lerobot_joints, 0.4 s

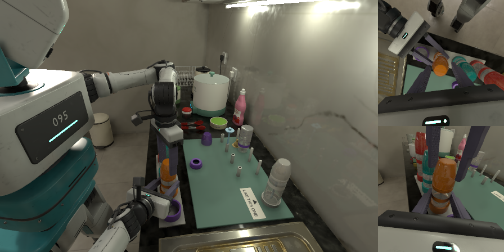R joints 87 26 -127 115 -49 -20 -54, 378 120 57, 21 91 -37, 97 -23 -1, 53. L joints 95 37 -86 117 -83 95 -59, 377 121 141, 0 0 -100, -64 76 0, 66. Torso joints 385. Base. Camera 498 -359 589, -9 86 -51, 99 12 3
{"right_j1.pos": 86.6, "right_j2.pos": 26.1, "right_j3.pos": -126.7, "right_j4.pos": 115.2, "right_j5.pos": -48.6, "right_j6.pos": -20.2, "right_j7.pos": -53.7, "right_grip.pos": 41, "left_j1.pos": 95.1, "left_j2.pos": 37.1, "left_j3.pos": -85.8, "left_j4.pos": 117.3, "left_j5.pos": -83.2, "left_j6.pos": 94.6, "left_j7.pos": -59.3, "left_grip.pos": 51, "t1.pos": 384.7, "forward.pos": 0.0, "left.pos": 0.0, "turn_left.pos": 0.0}

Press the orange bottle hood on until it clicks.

{"right_j1.pos": 86.4, "right_j2.pos": 26.1, "right_j3.pos": -126.6, "right_j4.pos": 115.1, "right_j5.pos": -48.7, "right_j6.pos": -20.1, "right_j7.pos": -53.6, "right_grip.pos": 34, "left_j1.pos": 98.8, "left_j2.pos": 36.6, "left_j3.pos": -84.1, "left_j4.pos": 115.9, "left_j5.pos": -78.9, "left_j6.pos": 96.9, "left_j7.pos": -59.6, "left_grip.pos": 51, "t1.pos": 384.8, "forward.pos": -0.2, "left.pos": 0.0, "turn_left.pos": 0.0}
